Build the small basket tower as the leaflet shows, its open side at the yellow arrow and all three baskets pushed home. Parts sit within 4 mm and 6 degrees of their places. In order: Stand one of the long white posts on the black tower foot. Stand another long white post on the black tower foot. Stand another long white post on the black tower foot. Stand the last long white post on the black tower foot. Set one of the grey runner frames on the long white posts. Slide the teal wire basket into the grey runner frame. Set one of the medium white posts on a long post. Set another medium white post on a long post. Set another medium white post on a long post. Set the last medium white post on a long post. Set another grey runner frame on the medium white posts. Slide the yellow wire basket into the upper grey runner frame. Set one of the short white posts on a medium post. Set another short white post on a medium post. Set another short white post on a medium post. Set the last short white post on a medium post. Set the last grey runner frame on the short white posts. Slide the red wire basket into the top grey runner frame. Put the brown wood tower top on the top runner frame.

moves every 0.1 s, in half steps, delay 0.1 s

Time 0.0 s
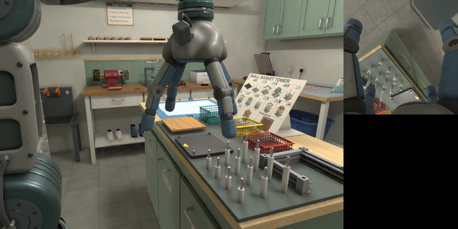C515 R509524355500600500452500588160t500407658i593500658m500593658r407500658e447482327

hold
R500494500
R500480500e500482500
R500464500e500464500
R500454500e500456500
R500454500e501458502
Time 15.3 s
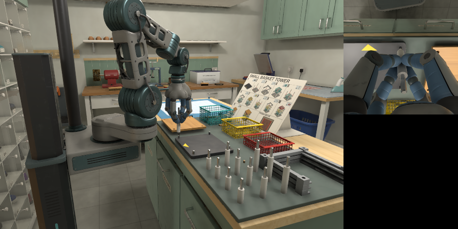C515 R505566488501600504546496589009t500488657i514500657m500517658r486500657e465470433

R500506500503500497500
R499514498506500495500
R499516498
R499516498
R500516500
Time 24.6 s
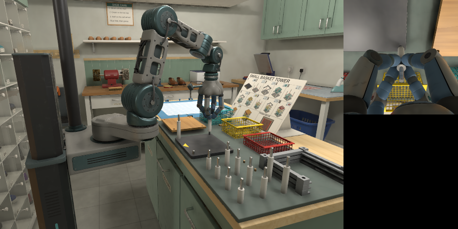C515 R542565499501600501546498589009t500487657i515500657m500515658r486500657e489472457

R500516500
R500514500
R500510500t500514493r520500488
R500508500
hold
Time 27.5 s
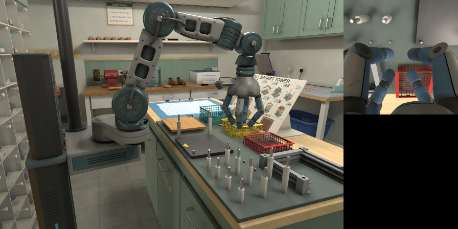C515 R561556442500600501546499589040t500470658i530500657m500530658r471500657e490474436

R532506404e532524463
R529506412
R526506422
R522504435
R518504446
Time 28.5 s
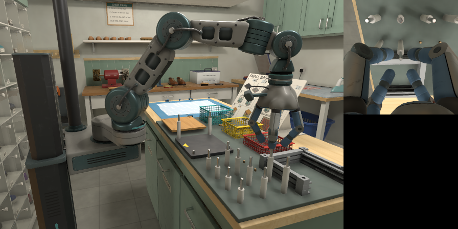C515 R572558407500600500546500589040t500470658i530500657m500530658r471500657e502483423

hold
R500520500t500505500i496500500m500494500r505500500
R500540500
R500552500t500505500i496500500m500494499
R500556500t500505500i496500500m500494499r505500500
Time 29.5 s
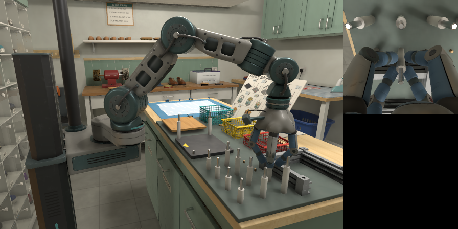C515 R572575407500600500546500589019t500481658i522500657m500519658r480500657e505486422

Rt500505500i496500500m500495500r505500500
Rt500501500i496500500m500500499r505500500
Rt500500499i496500500m500500499r505500500
R500498500i498500500r500500499
R500488500t500508497i493500497m500489496r508500496
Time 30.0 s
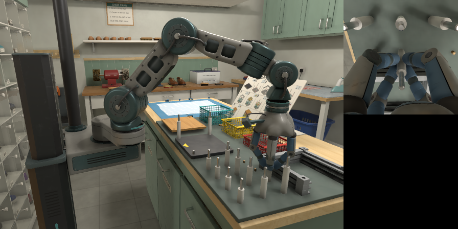C515 R572576407500600500546500589014t500484658i517500658m500517658r486500658e506486422

R500472500t500513495i485500492m500482492r516500491
R500454503t500514494i482500490m500480490r519500490
R498446510t500511495i486500492m500484492r515500492
R487456541
R475472577
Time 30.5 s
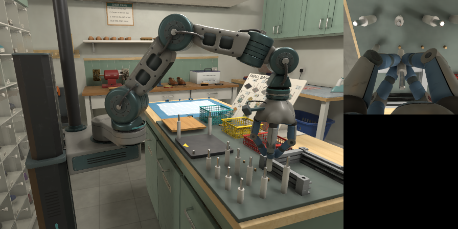C515 R572566409501600500546500589010t500486658i516500657m500515658r487500657e503484423

R467488602500500503500e465476536
R464496607t500512493i484500491m500482490r516500490
R462500606t500513493i482500490m500480489r518500489
R464502607t500514492i480500488m500478487r520500487
R469504601r520500488
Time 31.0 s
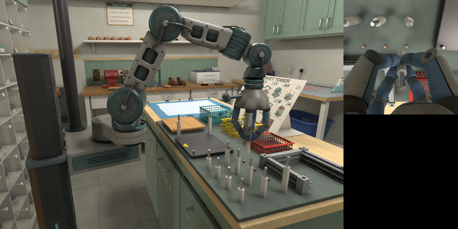C515 R562564435500600500546501589010t500486657i516500657m500515658r487500657e495477433

R471504588
R475504574
R480502560t500510495i487500492m500484492r514500492
R484502544
R490502529
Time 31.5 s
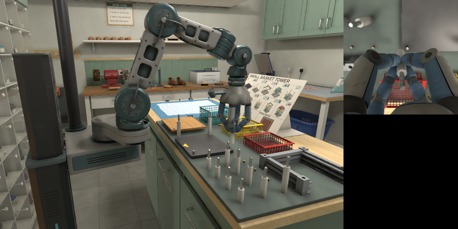C515 R556565456500600500546501589010t500486657i516500657m500515658r487500657e491474441

R494500515
R498500504
hold
hold
hold
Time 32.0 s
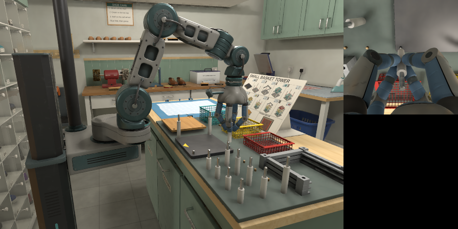C515 R555565459499600500546500589010t500486657i516500656m500515658r487500657e490474442

R500506500502500499500
R499514498503500497500
R499516498503500497500
R500516500
R500516500
R500516500
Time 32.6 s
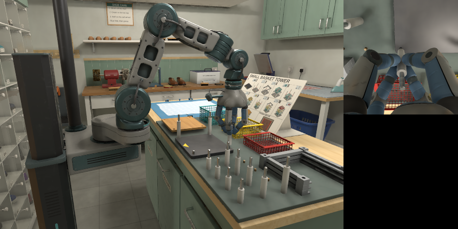C515 R555569459501600502546498589010t500486657i516500656m500515658r487500657e490474441

R500514500
R500514500
R500512500
R500508500
R500504500
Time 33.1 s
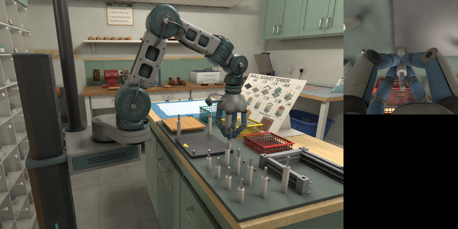C515 R555573459501600502546498589010t500486657i516500656m500515658r487500657e492475442

Ri485501492m500482490r515501491
Rt500512494i483501491m500480489r517501490
Rt500513494i481501490m500478488r519501489
Rt500510495i485500492m500483491r515500492
Rt500504498i495500497m500494497r505500497
R500500500t500499500i501500500m500501500r499500500
Rt500497500i503500500m500503500r497500500
Rt500495500i505500500m500505500r495500500
Rt500484499i516500500m500515499r484500499
R500496500t500486500i513500501m500513500r486500500
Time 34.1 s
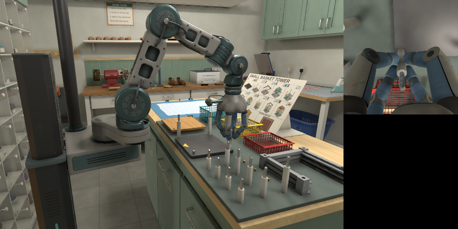C515 R555573459501600502546498589018t500482658i520500657m500519658r483500657e492475442

R500482500t500491500i507500501m500509500r490500500
R500462500m500503500
R500438500i499500500
R502422496
R508424475
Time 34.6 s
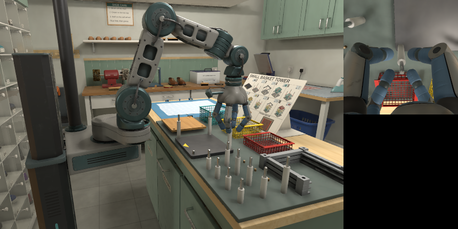C515 R555563459501600502546498589041t500470657i530500658m500530658r471500657e489473441

R518436446e495502478
R528460420
R532484404498500501500
R533498398
R535502397
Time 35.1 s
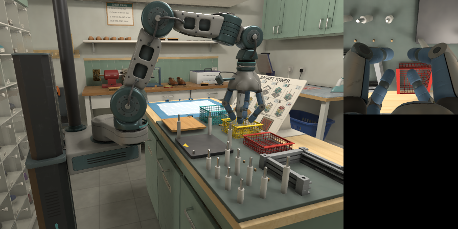C515 R561551441500600501546499589041t500470657i529500657m500530658r471500657e489474436

R533504395
R534508400
R534512400497500500500
R533512401
R532514409
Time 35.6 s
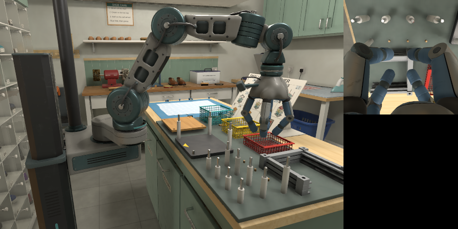C515 R570553413500600501546499589041t500470657i529500657m500530658r471500657e498479427

R528514420
R522514435e529534469
R517512448e523528474
R512512461e517520483
R509512477e512512490
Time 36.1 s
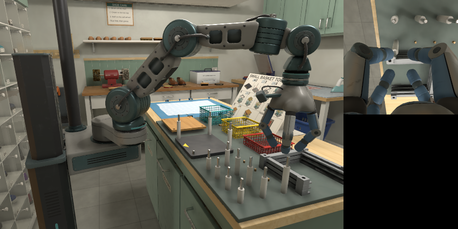C515 R576556394500600501546499589041t500470657i529500657m500530658r470500657e507488418

R505508491e505506496
Re500500500
hold
R501498502498500501500
hold
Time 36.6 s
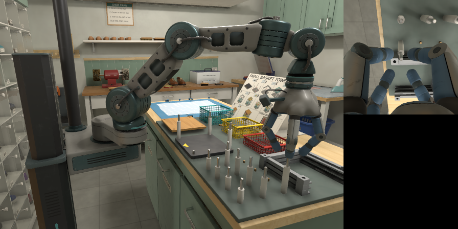C515 R577558392500600500546500589041t500470657i529500657m500530658r471500657e509490417

hold
R498524501t500505500i495500500m500495500r504500500
R498546501
R500556500t500505500i495500500m500495500r504500500
R500552500t500505500i495500500m500495500r504500500
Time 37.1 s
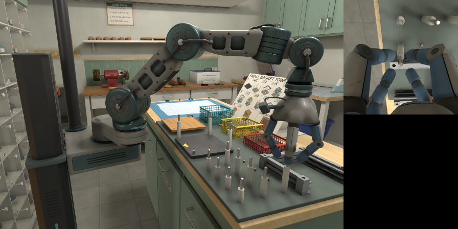C515 R577564392499600500546500589033t500474657i526500658m500526658r473500657e509490417

R500542500t500505500i495500500m500495500r504500500
R500530500t500505500i495500500m500495500r504500500
R500516500t500505500i495500500m500495500r504500500
Rt500505500i495500500m500495500r504500500
Rt500505500i495500500m500495500r504500500
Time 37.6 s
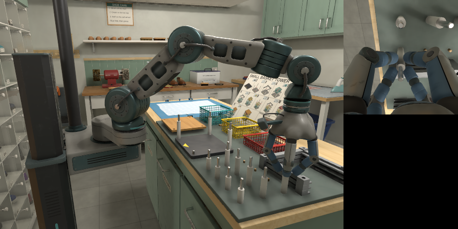C515 R577572392499600500546500589019t500481658i519500658m500519658r479500657e510492416

Rt500505500i495500500m500494500r505500500
R500498500t500505500i495500500m500494500r505500500
R500488500t500500499i500500499m500499499r505500500
R500474500t500502499i498500499m500497499r501500500
R500458500t500508496i490500495m500488494r508500496
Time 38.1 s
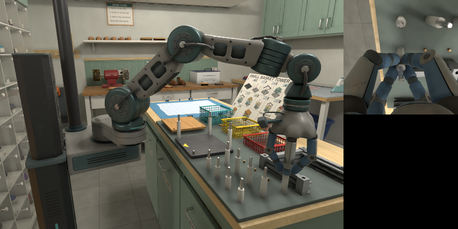C515 R577571392500600500546500589013t500485658i516500658m500517659r484500658e510492416

R498446501t500513494i482500491m500481490r514500492
R491432508
R480422519e472474510
R461426537e453464515
R445438553t500512493i482500490m500480489r515500491
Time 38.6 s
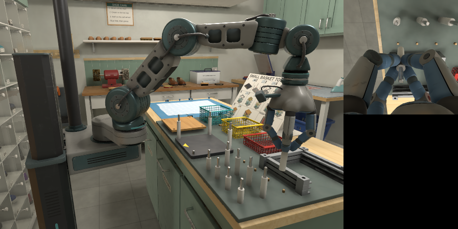C515 R574554395500600500546500589010t500486658i514500657m500515658r485500657e507487418

R432456566500500500500t500514493i480500489m500478488r517500490
R426472571t500515492i478500487m500476486r519500488
R422486572r519500489
R423496573i479500488
R424504575
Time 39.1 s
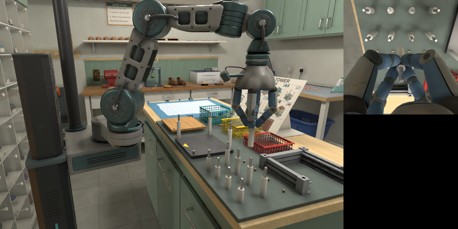C515 R555545413501600499546500589009t500486657i514500657m500515658r485500657e486475426

R423510573
R423516570
R426522571
R426526571
R428530569
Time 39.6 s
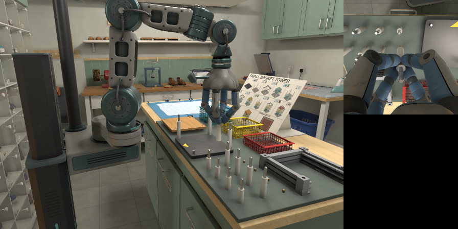C515 R535549432501600499546501589009t500486657i514500657m500515658r485500657e466469430

R436532560500500500500
R445534553
R457536543
R468534531
R481528518
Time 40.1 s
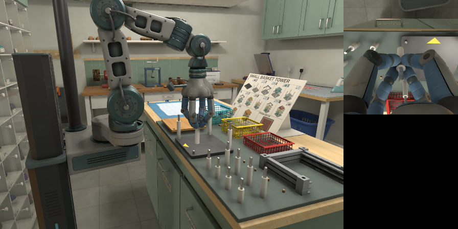C515 R520558446501600498546501589009t500486657i514500657m500515658r485500657e454470429

R489522509
R495512504
R498504501
hold
hold
R500506497504500499500
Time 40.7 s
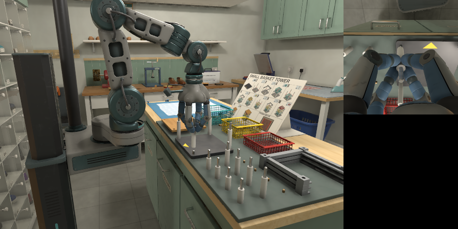C515 R518562448501600499546501589009t500486657i514500657m500515658r485500657e453470429

R500512497507500496500
R500516497
R500516500
R501516502
R500516500
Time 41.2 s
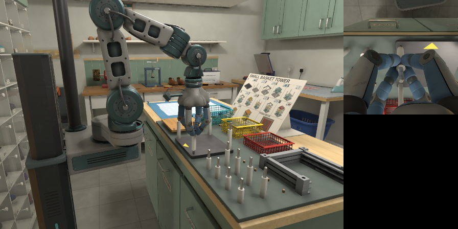C515 R518565447502600502546497589009t500486657i514500657m500515658r485500657e453470429

R497514500
R500514500
R501512502
R500508500
R500504500
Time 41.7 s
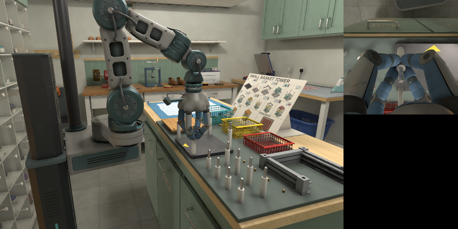C515 R518569448502600502546497589009t500486657i514500657m500515658r485500657e455469430

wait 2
Rt500507497i489500495m501488494r510500495
R500500500t500499500i500500501m500499500r500500499
Rt500498500i502500500m500502500r498500500
Rt500496500i504500500m500504500r496500500
Rt500490500i510500499m500511499r490500500
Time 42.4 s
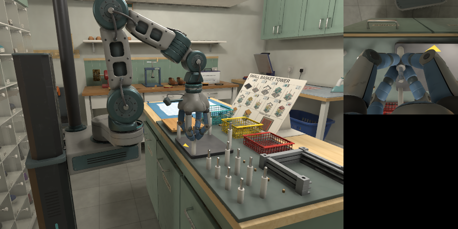C515 R518569448502600502546497589014t500484658i516500658m500517659r483500657e456469430

R500496500t500477499i523500499m500523498r477500500
R500480500t500479499i521500499m500521499r480500500
R500462500t500486500i515500500m500514500
R500440500
R504428499501498502500m500501500e481500490
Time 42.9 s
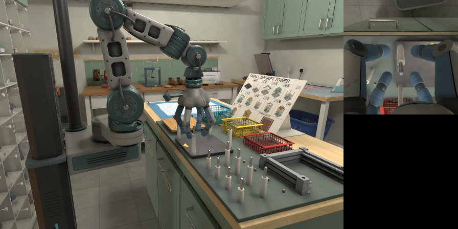C515 R518563447503600502546497589059t500461657i538500657m500539658r462500657e453470429

R527448496501484502500
R549480491500470500500
R564500489498464501500
R565506488500462500500
R562508488499462498500
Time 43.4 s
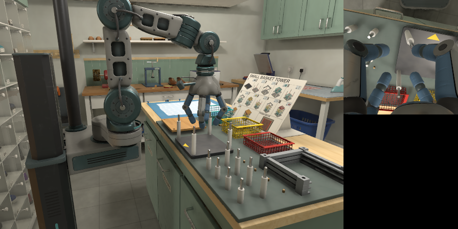C515 R529555446501600503526497596060t500460658i539500658m500539658r461500657e458469430

R564510489500464497500
R565510491500464497500
R562510488499462498500
R562510488499462498500
R562512491500464497500
